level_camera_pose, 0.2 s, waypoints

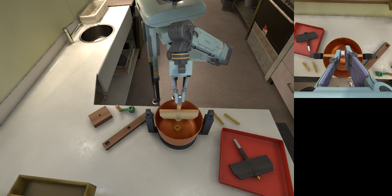R 75 487 387, -5 85 -53, -100 0 9, 12. Base. Camera 1672, -9 77 63, 99 12 0
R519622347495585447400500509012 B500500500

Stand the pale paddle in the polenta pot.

R519631347492585448401500516000
